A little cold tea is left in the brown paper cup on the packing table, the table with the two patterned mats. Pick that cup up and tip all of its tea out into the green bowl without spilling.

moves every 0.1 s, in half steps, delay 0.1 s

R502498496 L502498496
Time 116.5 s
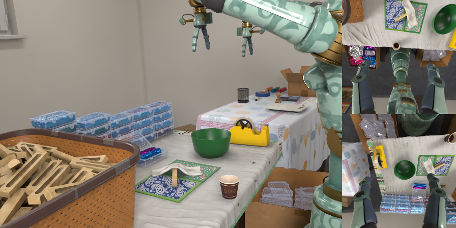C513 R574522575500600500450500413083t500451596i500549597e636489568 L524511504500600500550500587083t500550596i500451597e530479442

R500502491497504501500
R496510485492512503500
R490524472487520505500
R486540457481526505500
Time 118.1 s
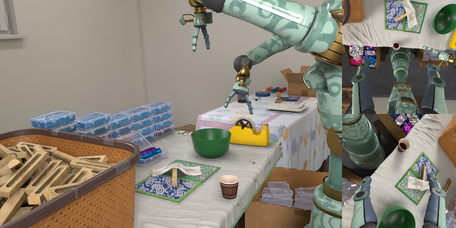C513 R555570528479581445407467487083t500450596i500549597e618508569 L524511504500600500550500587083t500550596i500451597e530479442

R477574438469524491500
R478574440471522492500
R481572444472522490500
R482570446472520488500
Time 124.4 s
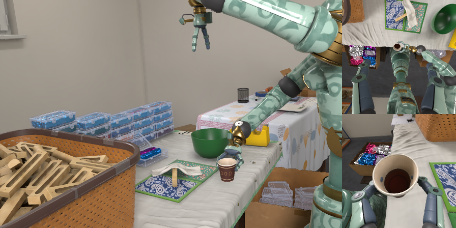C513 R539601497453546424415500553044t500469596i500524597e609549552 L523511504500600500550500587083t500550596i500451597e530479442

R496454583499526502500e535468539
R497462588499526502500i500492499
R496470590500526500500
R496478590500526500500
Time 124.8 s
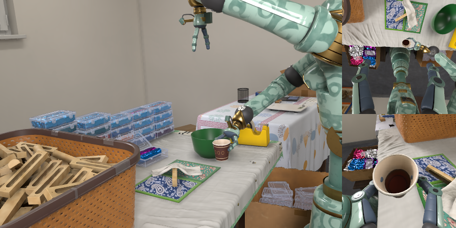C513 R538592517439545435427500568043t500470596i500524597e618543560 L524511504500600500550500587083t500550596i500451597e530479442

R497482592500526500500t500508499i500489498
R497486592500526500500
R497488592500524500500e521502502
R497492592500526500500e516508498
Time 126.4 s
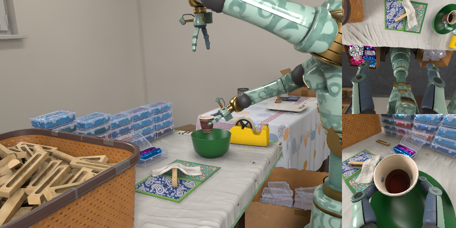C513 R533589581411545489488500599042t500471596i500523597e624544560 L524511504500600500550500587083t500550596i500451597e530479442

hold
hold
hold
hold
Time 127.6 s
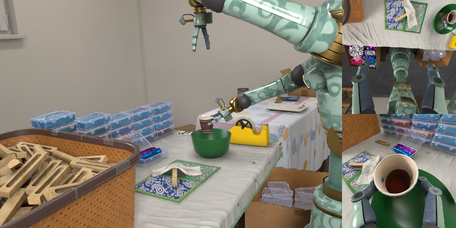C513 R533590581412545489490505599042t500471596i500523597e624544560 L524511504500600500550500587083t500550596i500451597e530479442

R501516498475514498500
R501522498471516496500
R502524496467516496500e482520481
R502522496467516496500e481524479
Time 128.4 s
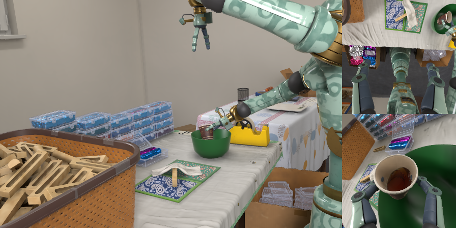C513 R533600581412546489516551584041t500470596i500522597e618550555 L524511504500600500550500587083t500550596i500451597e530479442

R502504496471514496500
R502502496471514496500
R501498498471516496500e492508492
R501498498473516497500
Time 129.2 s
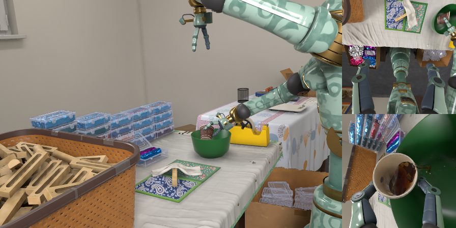C513 R533601581412546489535580548041t500470596i500522597e617551554 L524511504500600500550500587083t500550596i500451597e530479442

R503496497472516499500
R503496497471514496500
R501498498471514496500
R501498498473514497500
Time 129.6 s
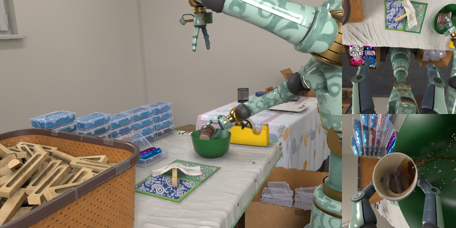C513 R533601581412545489541587528041t500470596i500522597e618551554 L524511504500600500550500587083t500550596i500451597e530479442

R502496496473514497500
R502496496471516496500
R502496496471516496500e494506493
R502496496473514497500
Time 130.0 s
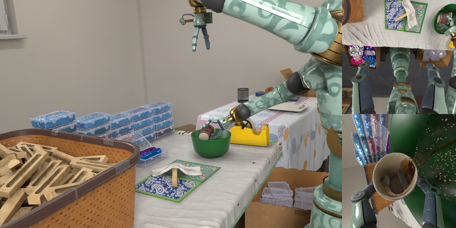C513 R533601581411545489545589500041t500470596i500522597e618551554 L524511504500600500550500587083t500550596i500451597e530479442

R502496496473514497500
R502494496471514496500
R502492496471514496500
R501490498473514497500
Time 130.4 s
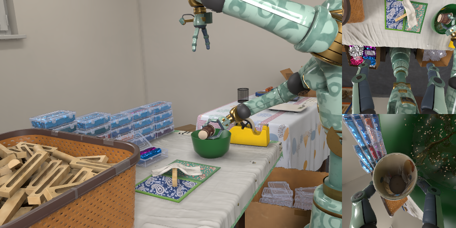C513 R533600581412545489547585476041t500470596i500522597e618550554 L524511504500600500550500587083t500550596i500451597e530479442

R501486498473514497500
R502486496473514497500
R503486497473514497500e504500502
R502486496471516496500e504500502
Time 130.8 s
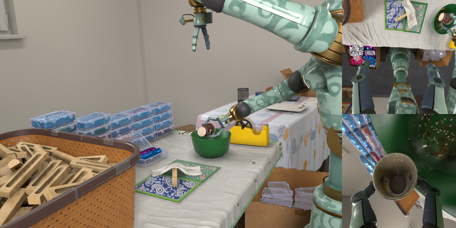C513 R533598581411545489545576454041t500470596i500522597e620549555 L524511504500600500550500587083t500550596i500451597e530479442

R502490496471516496500e500496504
R501492498473514497500
R501492498477512499500
R502494496483508499500
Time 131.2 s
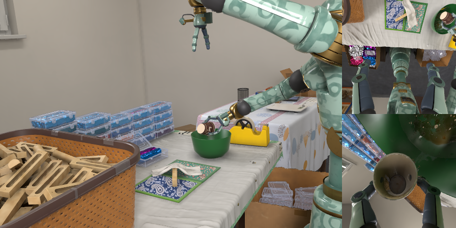C513 R533597581411545489540564434041t500470596i500522597e620548557 L524511504500600500550500587083t500550596i500451597e530479442

R502496496492504499500
hold
hold
hold
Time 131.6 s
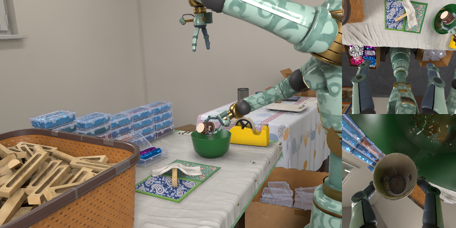C513 R533596581411545489540561431041t500470596i500522597e620548557 L524511504500600500550500587083t500550596i500451597e530479442

hold
R502494496508494506500
R502490494518486514500
R503486493526478520500
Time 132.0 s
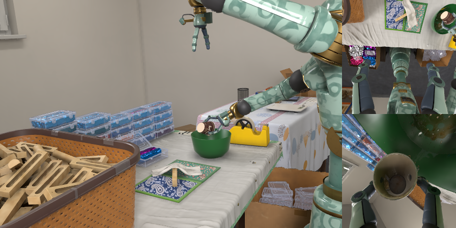C513 R533596580410541487540567437041t500470596i500522597e621549556 L524511504500600500550500587083t500550596i500451597e530479442

R504482486535472526500
R503478477537468529500
R504478467537468529500
R503480458537468529500
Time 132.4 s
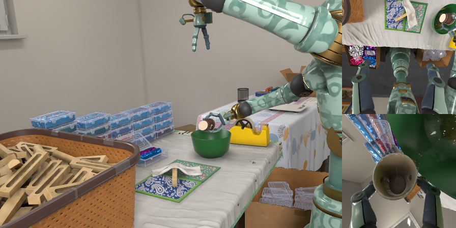C513 R534592576407527475534588467041t500470596i500522597e621553553 L524511504500600500550500587083t500550596i500451597e530479442

R505482448537468529500
R505484439537468529500
R505486433537470529500
R506490426537470529500
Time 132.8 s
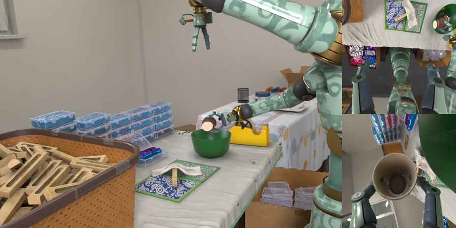C513 R534588563410516459517599500041t500470596i500522597e623557550 L524511504500600500550500587083t500550596i500451597e530479442

R506492422537468529500
R505496419538468527500
R505498419538468527500
R506500422537468529500
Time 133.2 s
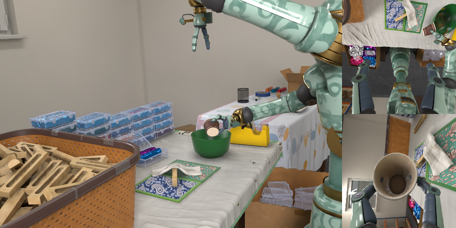C513 R536588546419511442492595530041t500470596i500522597e624560546 L524511504500600500550500587083t500550596i500451597e530479442

R506504422537468529500
R504506421537470529500
R506508422537470529500
R506512422537468529500
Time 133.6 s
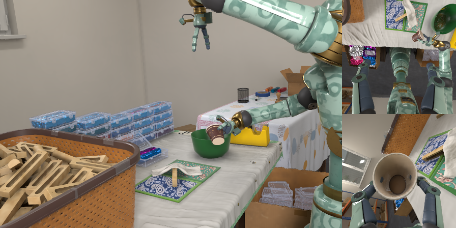C513 R537589529432513428462578550041t500470596i500522597e624563542 L524511504500600500550500587083t500550596i500451597e530479442

R506514422537468529500
R505516424537468529500
R504520425538468527500
R504524425538470527500
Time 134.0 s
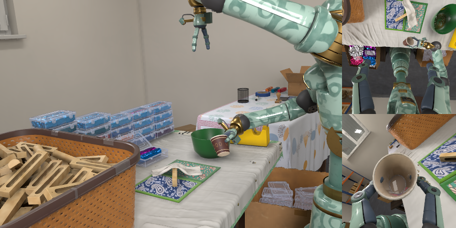C513 R538593514446520418437555555041t500470596i500522597e621565540 L523511504500600500550500587083t500550596i500451597e530479442

R505528428537470529500
R504532430537468529500e474502484
R505536434536468527500
R505544443533472525500
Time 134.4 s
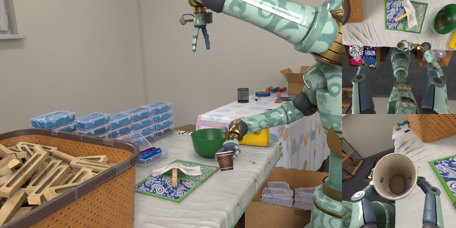C513 R539601496462536415414519547041t500470596i500522597e616566535 L523511504500600500550500587083t500550596i500451597e530479442

R504546451527478523500
R503544464520484515500
R504542476514490508500
R504536486507496505500
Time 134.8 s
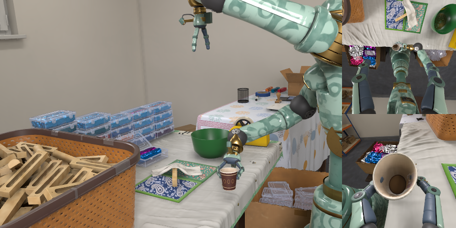C513 R539612488468545417407501537041t500470596i500522597e612568529 L523511504500600500550500587083t500550596i500451597e530479442

R503530493
R502520496
R501510498
hold
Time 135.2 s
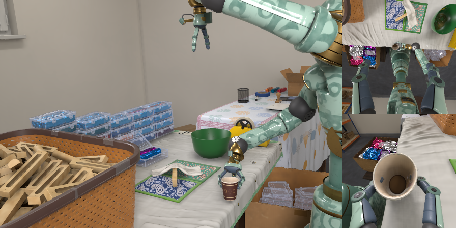C513 R539617487468545417407500536041t500470596i500521597e610568526 L523511504500600500550500587083t500550596i500451597e530479442

R502500501
hold
hold
hold
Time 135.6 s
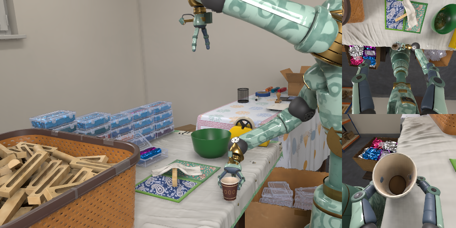C513 R539617487468545417407500536041t500470596i500521597e610568526 L523511504500600500550500587083t500550596i500451597e530479442

hold
Rt500505500i500493499
Rt500501500i500498500
Rt500499500i500502500
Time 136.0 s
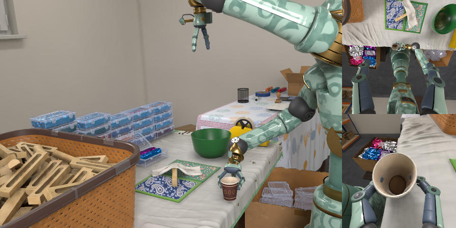C513 R539617487468545417407500536042t500469596i500522597e610568526 L523511504500600500550500587083t500550596i500451597e530479442

Rt500496500i500503500
Rt500494500i500509500
Rt500484500i500522499
Ri500521499
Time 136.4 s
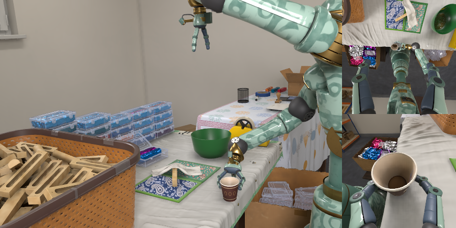C513 R539617487468545417407500536060t500461597i500532598e610568526 L523511504500600500550500587083t500550596i500451597e530479442

Rt500492500
Rt500499500
Ri500502500
hold
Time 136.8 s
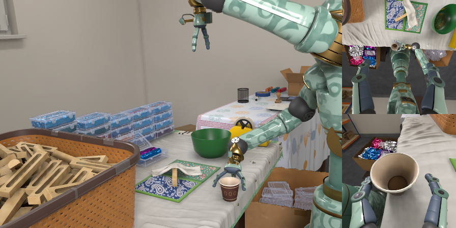C513 R539617487468545417407500536082t500453597i500546597e610568526 L523511504500600500550500587083t500550596i500451597e530479442

hold
R502498501
R504494506
R507490514
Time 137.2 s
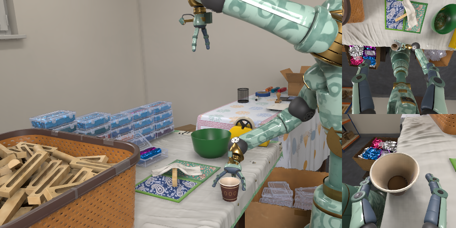C513 R540617488468545417407500536083t500453597i500546597e610568526 L523511504500600500550500587083t500550596i500451597e530479442

R512482523
R515470531
R518456538
R519444541
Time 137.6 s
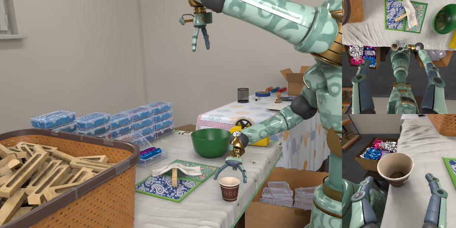C513 R542611495468545417407500536082t500453597i500546597e615567533 L523511504500600500550500587083t500550596i500451597e530479442

R518436538
R516434533e521476546
R511440524
R508448517
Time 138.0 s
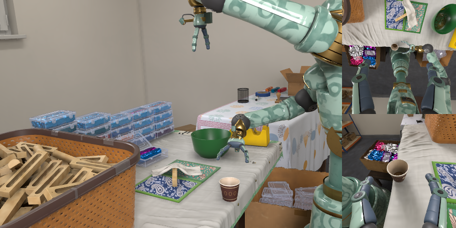C513 R545599502468546417407500536082t500453597i500546597e620564540 L523511504500600500550500587083t500550596i500451597e530479442

R507462509
R505478504
R502490501
hold
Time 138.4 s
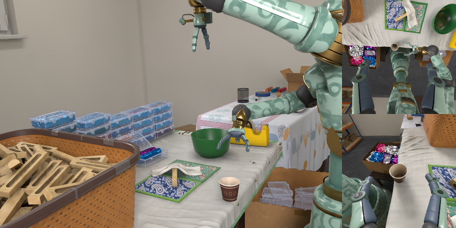C513 R546592504468545417407500536082t500453597i500546597e622561545 L523511504500600500550500587083t500550596i500451597e530479442

hold
hold
hold
hold
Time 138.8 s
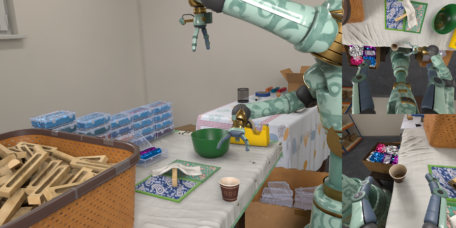C513 R546592504468545417407500536082t500453597i500546597e622561545 L523511504500600500550500587083t500550596i500451597e530479442

R502500501
hold
hold
hold
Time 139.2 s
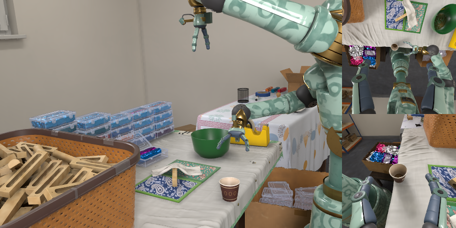C513 R546592505468545417407500536082t500453597i500546597e622561545 L523511504500600500550500587083t500550596i500451597e530479442

hold
hold
hold
hold
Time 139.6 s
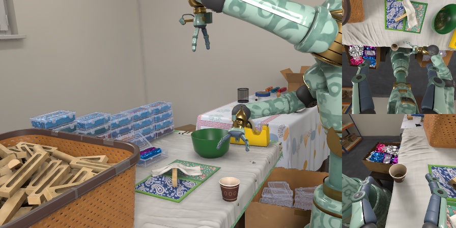C513 R546592505468545417407500536082t500453597i500546597e622561545 L523511504500600500550500587083t500550596i500451597e530479442

hold
hold
hold
hold
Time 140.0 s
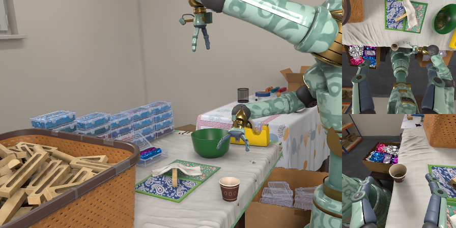C513 R546592505468545417407500536082t500453597i500546597e622561545 L523511504500600500550500587083t500550596i500451597e530479442

hold
hold
hold
hold
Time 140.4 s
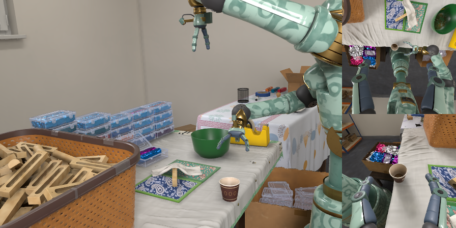C513 R546592504468545417407500536082t500453597i500546597e622561545 L523511504500600500550500587083t500550596i500451597e530479442

hold
hold
hold
hold
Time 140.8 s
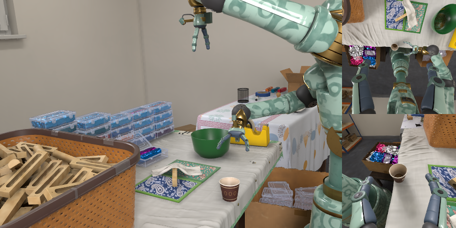C513 R546592504468545417407500536082t500453597i500546597e622561545 L523511504500600500550500587083t500550596i500451597e530479442

hold
hold
hold
hold
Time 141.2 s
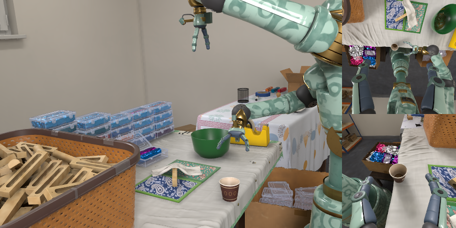C513 R546592504468545417407500536082t500453597i500546597e622561545 L523511504500600500550500587083t500550596i500451597e530479442

done
